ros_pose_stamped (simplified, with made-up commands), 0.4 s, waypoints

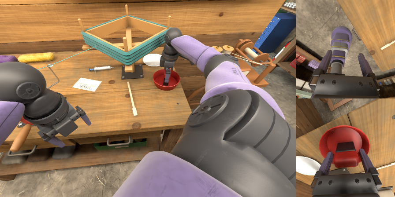R 303 -478 54, 0 1 -100, -50 86 1, 68. L 325 -41 128, 0 0 -100, 0 -100 0, 68. Head -51 51. Camera 87 -63 434, 40 -49 -78, -77 -63 0
right_pose: {position: {x: 0.3035, y: -0.4778, z: 0.0541}, orientation: {x: 0.260, y: -0.966, z: -0.003, w: 0.001}}
right_gripper: {position: 0.0680}
left_pose: {position: {x: 0.3251, y: -0.0410, z: 0.1278}, orientation: {x: -1.000, y: 0.000, z: 0.001, w: 0.001}}
left_gripper: {position: 0.0680}
head: {pan: -0.886, tilt: 0.884}

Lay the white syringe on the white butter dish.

right_pose: {position: {x: 0.3013, y: -0.4806, z: 0.1200}, orientation: {x: 0.264, y: -0.965, z: 0.008, w: 0.006}}
left_pose: {position: {x: 0.3250, y: -0.0408, z: 0.1279}, orientation: {x: -1.000, y: 0.000, z: 0.001, w: 0.001}}
